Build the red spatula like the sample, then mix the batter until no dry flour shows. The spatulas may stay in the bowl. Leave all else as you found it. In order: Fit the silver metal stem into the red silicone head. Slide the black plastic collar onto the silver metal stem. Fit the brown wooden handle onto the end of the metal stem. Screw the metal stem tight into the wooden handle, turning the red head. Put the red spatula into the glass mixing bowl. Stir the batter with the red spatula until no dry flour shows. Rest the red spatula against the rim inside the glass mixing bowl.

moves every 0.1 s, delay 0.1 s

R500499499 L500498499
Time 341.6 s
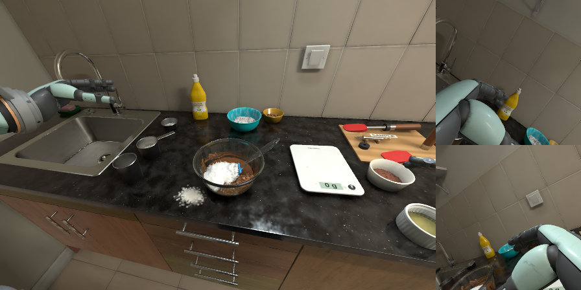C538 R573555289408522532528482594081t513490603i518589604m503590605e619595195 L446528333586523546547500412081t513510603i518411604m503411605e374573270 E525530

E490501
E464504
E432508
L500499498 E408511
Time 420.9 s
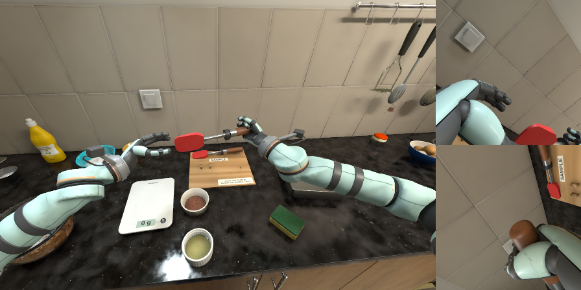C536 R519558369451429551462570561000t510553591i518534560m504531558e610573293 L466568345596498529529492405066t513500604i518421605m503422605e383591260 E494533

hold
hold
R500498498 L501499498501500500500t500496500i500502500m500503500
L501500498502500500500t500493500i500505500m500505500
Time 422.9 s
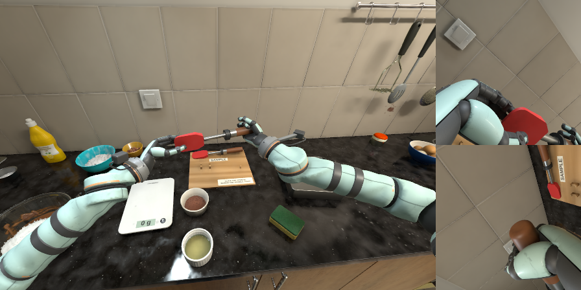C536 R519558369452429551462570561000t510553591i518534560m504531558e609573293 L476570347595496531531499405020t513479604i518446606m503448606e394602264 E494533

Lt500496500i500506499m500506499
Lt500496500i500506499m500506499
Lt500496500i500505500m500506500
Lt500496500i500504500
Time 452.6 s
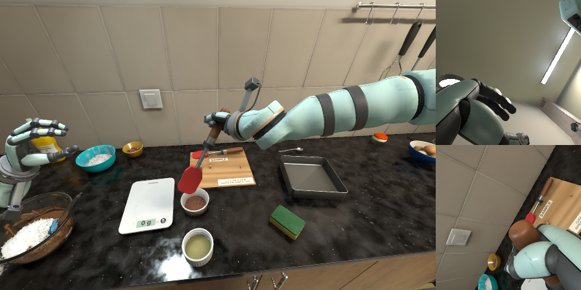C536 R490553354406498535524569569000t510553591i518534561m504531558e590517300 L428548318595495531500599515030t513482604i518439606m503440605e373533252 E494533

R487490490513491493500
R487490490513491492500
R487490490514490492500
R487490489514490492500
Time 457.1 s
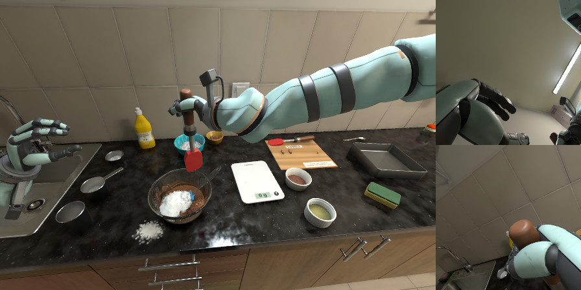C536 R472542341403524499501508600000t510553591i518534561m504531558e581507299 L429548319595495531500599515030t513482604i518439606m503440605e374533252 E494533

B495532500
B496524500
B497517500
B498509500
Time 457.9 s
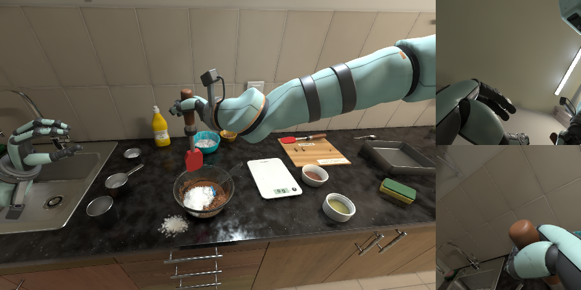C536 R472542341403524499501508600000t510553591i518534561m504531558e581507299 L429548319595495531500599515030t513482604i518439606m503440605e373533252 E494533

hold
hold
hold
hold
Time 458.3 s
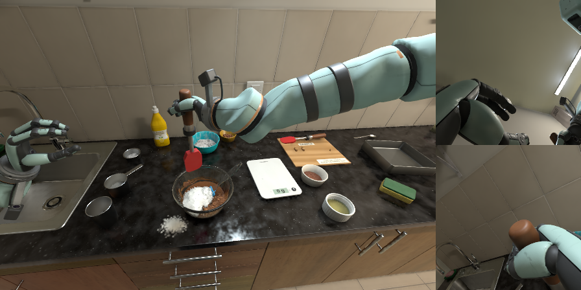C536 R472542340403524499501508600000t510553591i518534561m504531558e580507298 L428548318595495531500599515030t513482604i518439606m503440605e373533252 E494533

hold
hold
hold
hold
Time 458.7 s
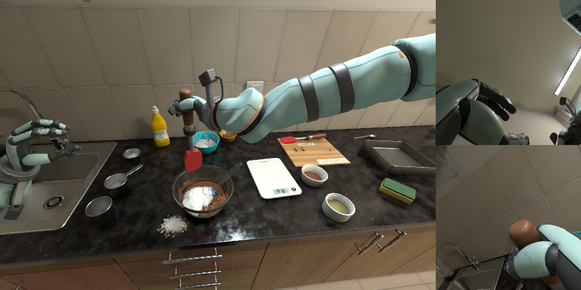C536 R472542340403524499501508600000t510553591i518534561m504531558e580507298 L428548318595495531500599515030t513482604i518439606m503440605e373533252 E494533

R502504497502499502500
R503512496503499503500
R503524497502500502500
R500534497
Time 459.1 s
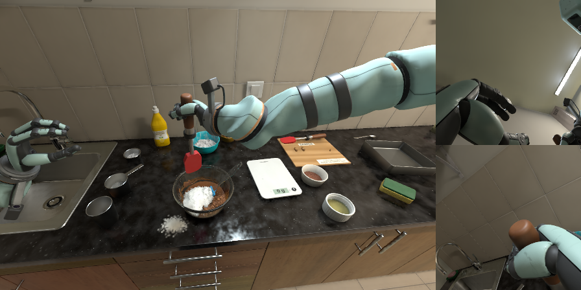C536 R472545340402522499500506600000t510553591i518534561m504531558e581512301 L428548319595495531500599515030t513482604i518439606m503440605e373533252 E494533

R498539497500500501500
R497541497
R497542496
R498541495500500501500
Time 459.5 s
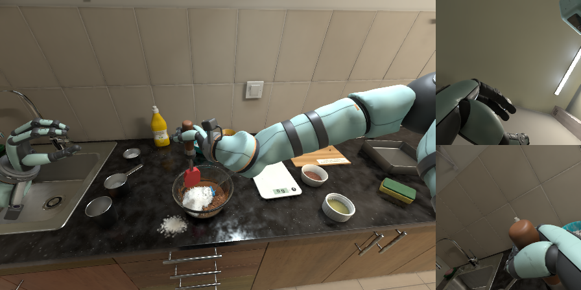C536 R471562339402521499500505600000t510553591i518534561m504531558e579525308 L428548318595495531500599514030t513482604i518439606m503440605e373533252 E494533

R501538491499500501500
R505533487
R515520482498500498500
R525507479498500496500
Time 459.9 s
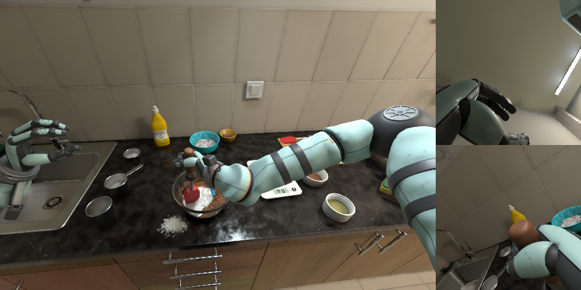C536 R471580336402520499500506600000t510553591i518534561m504531558e578540312 L428548318595495531500599515030t513482604i518439606m503440605e373533252 E494533

R531501486499500495500
R534500499500500495500
R529500514501500496500
R521500526503499497500
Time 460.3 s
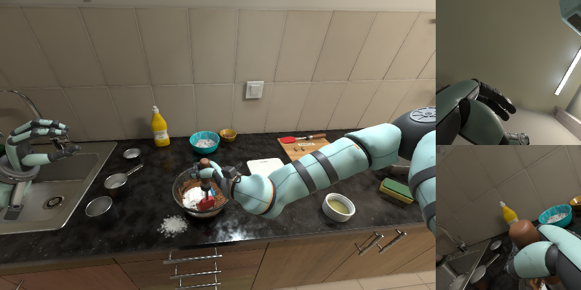C536 R483583331403526499501508600000t510553591i518534561m504531558e589538309 L428548318595495531500599515030t513482604i518439606m503440605e373533252 E494533

R510499533504499498500
R500499535504500500500
R489499533504500501500
R482499529503500502500
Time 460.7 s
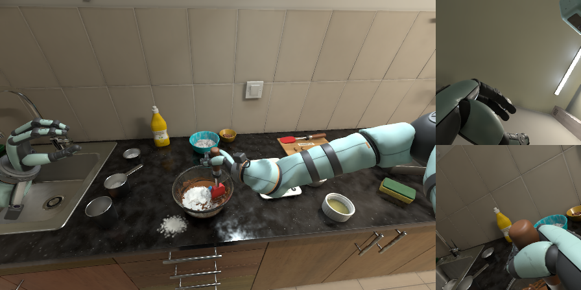C536 R487584345404528499500503600000t510553591i518535561m504531558e592538307 L428548319595495531500599514030t513482604i518439606m503440605e373533252 E494533

R475497523503500503500
R470497515502500504500
R468497500501500505500
R470496487499500505500
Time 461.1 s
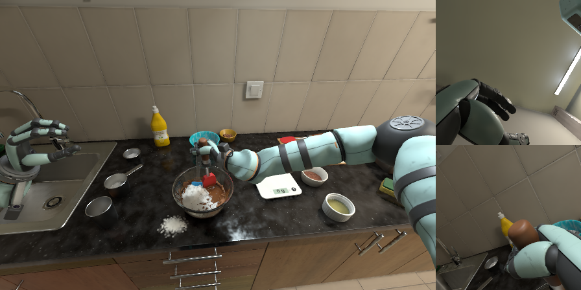C536 R477583356403524499499500600000t510554591i518535561m504531558e582544312 L428548318595495531500599515030t513482604i518439606m503440605e373533252 E494533

R478495475498501503500
R489496466497501502500
R500497462497500501500
R510498463497500499500t503523479
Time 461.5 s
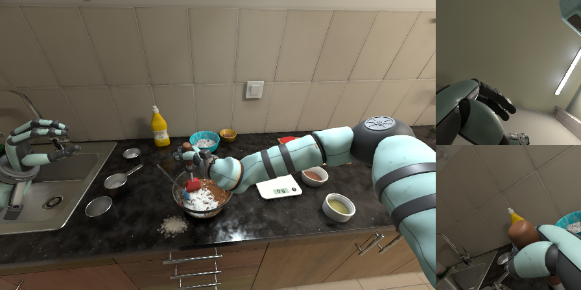C536 R467582346402519500500503600000t510554591i518535561m504531558e575544314 L428548318595495531500599515030t513482604i518439606m503440605e373533252 E494533

R519498468496500498500e517495495
R525498473497500497500t504524479e522494493
R531499481498500496500e526491490
R534500491499500496500e528490488
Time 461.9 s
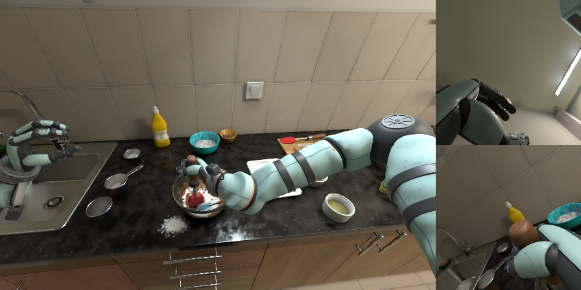C536 R474583333402522499501507600000t510554591i518535561m504531558e582542312 L429548319595495531500599515030t513482604i518439606m503440605e373533252 E494533

R532500506500500496500e526490487
R526501519501499496500e521493489
R516499530503499497500e509497495
R505500534503500498500e499503500
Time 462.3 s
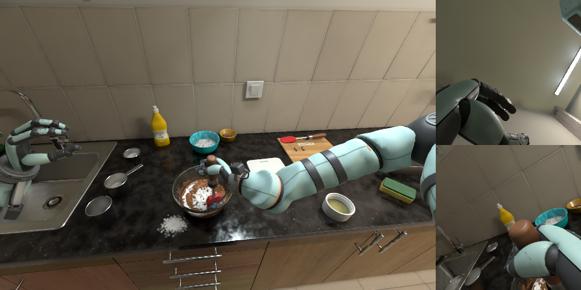C536 R487583335404527499501507600000t510554591i518535561m504532558e593539307 L428547318595495531500599515030t513482604i518439606m503440605e373533252 E494533

R495499534504500500500e490507506
R487499532504500501500
R479497527503500502500
R472497520502500504500
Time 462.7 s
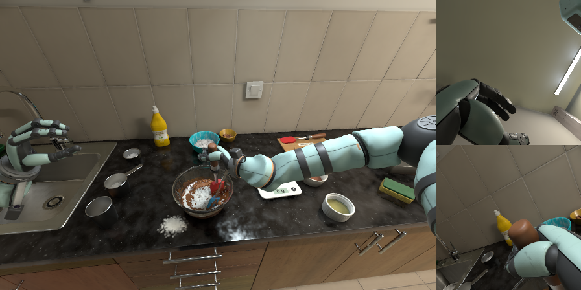C536 R485584350404527500500502600000t510554591i518535561m504531558e590542309 L428548319595495531500599515030t513482604i518439606m503440605e373533252 E494533

R468497508501500504500
R468497495501500504500
R474496481499501504500
R482496470497501503500
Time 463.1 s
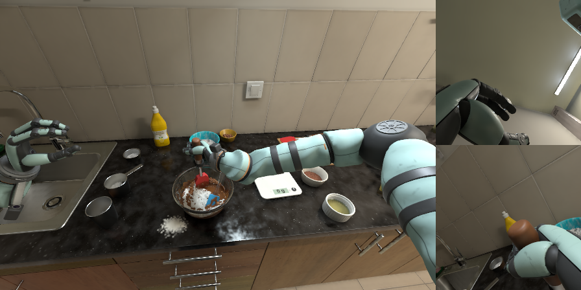C536 R472583355402522499499500600000t510554591i518535561m504531558e578546313 L428548318595495531500599515030t513482604i518439606m503440605e373533252 E494533

R494496465497500501500
R503497467497500500500
R506497475t503524478
R506498484499500500500
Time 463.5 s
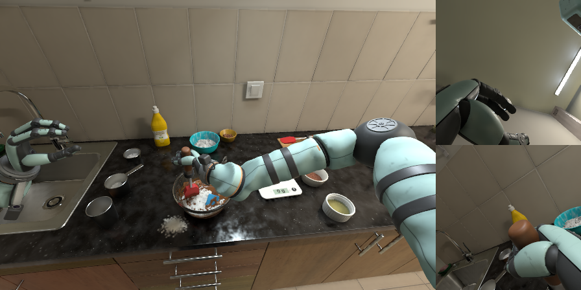C536 R467582341402519499500505600000t510554591i518535561m504531558e576545314 L429548318595495531500599515030t513482604i518439606m503440605e373533252 E494533

hold
R502498498
hold
hold
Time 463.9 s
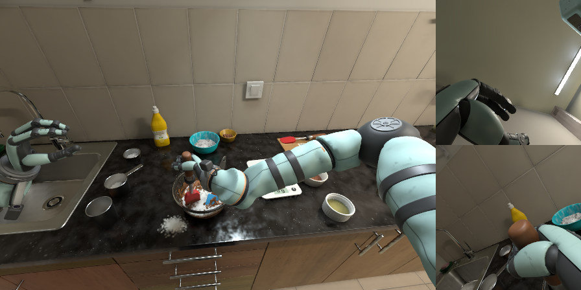C536 R468582338402519499500506600000t510554591i518535561m504531558e577545313 L428548318595495531500599515030t513482604i518439606m503440605e373533252 E494533

R501498499500500499500
hold
hold
hold
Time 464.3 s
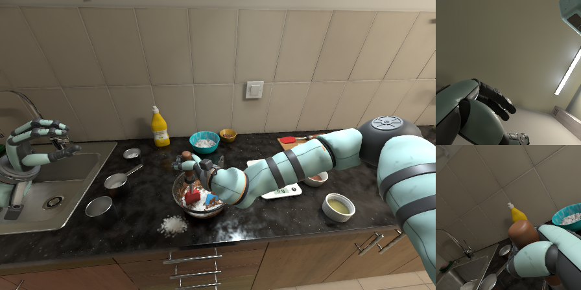C536 R468582338402520499500506600000t510554591i518535561m504531558e577544313 L428548318595495531500599515030t513482604i518439606m503440605e373533252 E494533

hold
hold
hold
hold
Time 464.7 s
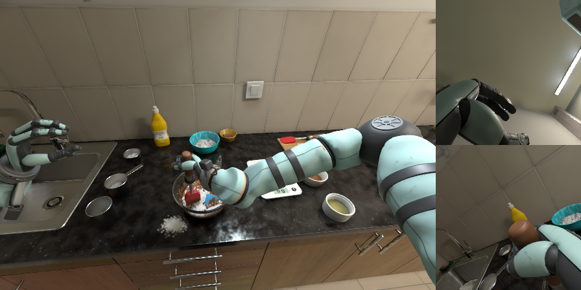C536 R468582338402520499500506600000t510554591i518535561m504531558e577544313 L428548318595495531500599515030t513482604i518439606m503440605e373533252 E494533

hold
hold
hold
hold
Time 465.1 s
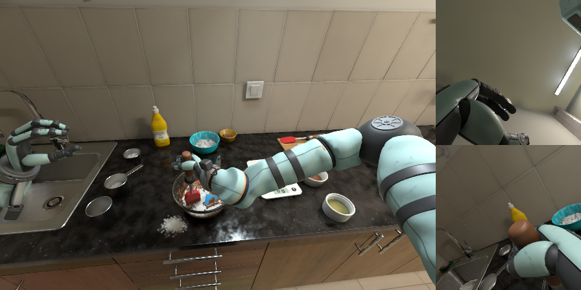C536 R468582338402520499500506600000t510554591i518535561m504531558e577544313 L428548318595495531500599515030t513482604i518439606m503440605e373533252 E494533

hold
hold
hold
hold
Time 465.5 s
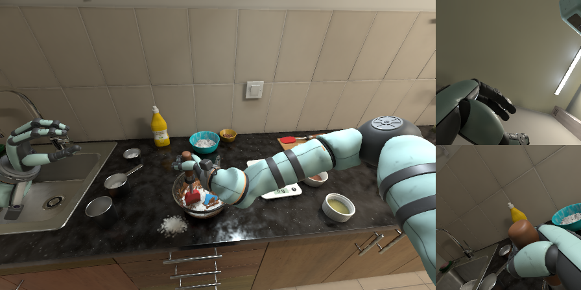C536 R468582338402520499500506600000t510554591i518535561m504531558e577544313 L428548318595495531500599515030t513482604i518439606m503440605e373533252 E494533

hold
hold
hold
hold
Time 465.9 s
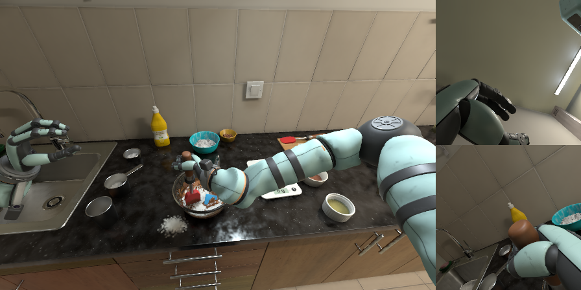C536 R468582338402520499500506600000t510554591i518535561m504531558e577544313 L428548318595495531500599515030t513482604i518439606m503440605e373533252 E494533

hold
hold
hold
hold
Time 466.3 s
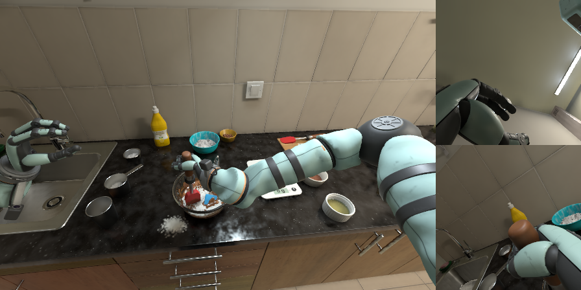C536 R468582338402520499500506600000t510554591i518535561m504531558e577544313 L428548318595495531500599515030t513482604i518439606m503440605e373533252 E494533

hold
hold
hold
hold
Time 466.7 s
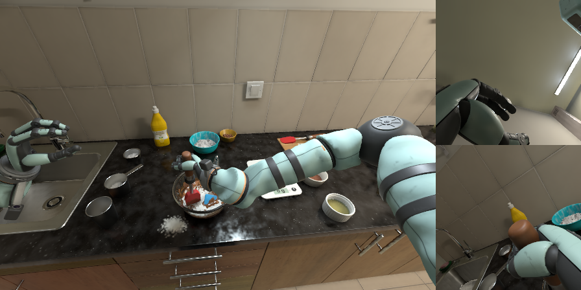C536 R468582338402520499500506600000t510554591i518535561m504531558e577544313 L428548318595495531500599515030t513482604i518439606m503440605e373533252 E494533

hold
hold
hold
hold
